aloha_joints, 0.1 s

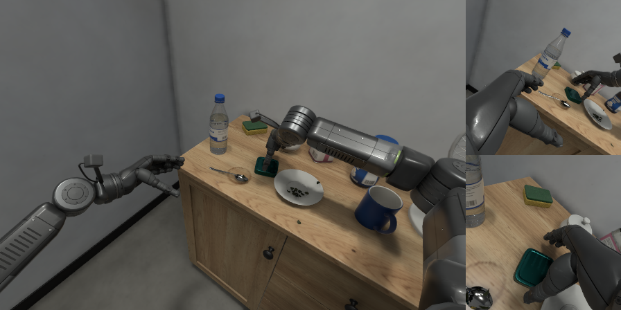R joints 75 70 -68 100 50 -72 80, 562 -430 54, 13 15 -98, 74 -68 0, 96, tips 15 -12 123, 21 106 124, 3 107 125, -12 107 122, -28 104 102. L joints 65 17 -62 77 105 -32 23, 556 -129 90, -36 -87 -35, -91 40 -6, 96, tips 15 10 124, 21 -103 125, 4 -103 125, -13 -104 122, -28 -102 103. Torso joints 203. Camera 140 -45 499, 67 -40 -63, -47 -88 6
[1.134, 0.304, -1.084, 1.337, 1.840, -0.565, 0.403, 1.00, 0.015, 0.010, 0.124, 0.021, -0.103, 0.125, 0.004, -0.103, 0.125, -0.013, -0.104, 0.122, -0.028, -0.102, 0.103, 1.314, 1.215, -1.180, 1.743, 0.867, -1.260, 1.389, 1.00, 0.015, -0.012, 0.123, 0.021, 0.106, 0.124, 0.003, 0.107, 0.125, -0.012, 0.107, 0.122, -0.028, 0.104, 0.102, 0.203]

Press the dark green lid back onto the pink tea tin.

[1.133, 0.304, -1.083, 1.336, 1.840, -0.565, 0.403, 1.00, 0.015, 0.010, 0.124, 0.021, -0.103, 0.125, 0.004, -0.103, 0.125, -0.013, -0.104, 0.122, -0.028, -0.102, 0.103, 1.301, 1.217, -1.183, 1.745, 0.857, -1.249, 1.399, 1.00, 0.015, -0.008, 0.124, 0.021, 0.105, 0.124, 0.004, 0.106, 0.125, -0.012, 0.106, 0.122, -0.028, 0.103, 0.102, 0.203]
